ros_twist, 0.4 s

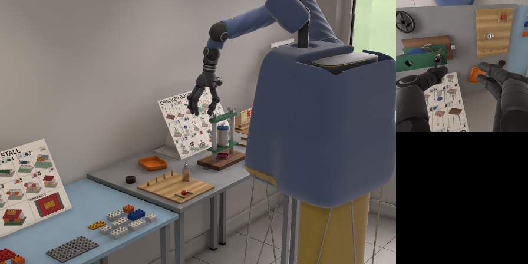R 661 -76 1010, -1 21 -98, 3 98 21, 66, tips 0 -43 175, 15 46 176, -15 45 177. Base. Camera -1339 1729 1815, 71 -63 -32, -66 -75 0

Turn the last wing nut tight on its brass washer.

twist: {linear: {x: -0.086, y: -0.050, z: 0.000}, angular: {x: 0.02, y: 0.00, z: 0.25}}
gripper: {position: 0.071}
thumb: {thumb_x: 0.000, thumb_y: -0.008, thumb_z: 0.001}
index: {index_x: 0.000, index_y: 0.000, index_z: 0.000}
middle: {middle_x: 0.000, middle_y: 0.000, middle_z: 0.000}
cmd_vel: {linear: {x: 0.000, y: 0.000}, angular: {z: 0.002}}
